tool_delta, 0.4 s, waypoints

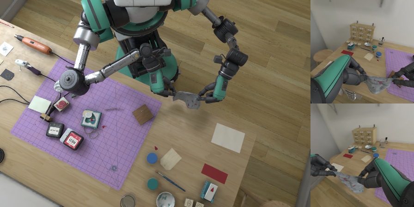R 77 864 291, 67 72 -17, -25 0 -97, 0, tips 15 39 125, 17 53 126, 7 45 63, -10 43 56, -22 42 51. L 193 858 264, -65 76 -9, -15 -1 99, 0, tips 15 -37 126, 17 -49 125, 6 -45 63, -10 -43 56, -22 -42 51. Camera 1046, 0 96 27, 100 0 0

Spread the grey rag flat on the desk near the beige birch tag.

R448571449516504485500t502518494i502484494m500500500r500500500l500500500 L578482549496497505500t501482494i502515493m500500500r499500500l501501500
